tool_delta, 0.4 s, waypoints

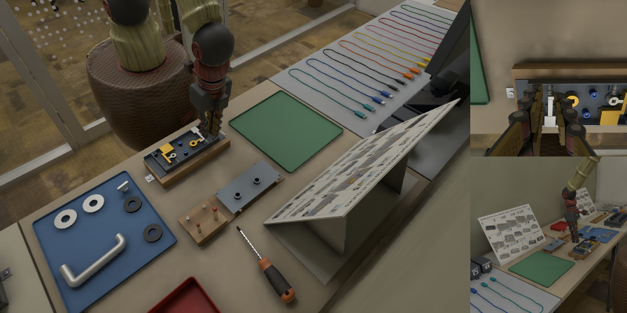R -81 562 556, -12 98 13, -73 0 -69, 14. Base. Camera 1479, -1 77 63, 100 1 0

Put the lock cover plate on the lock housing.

R668491488501518504520 B500500500
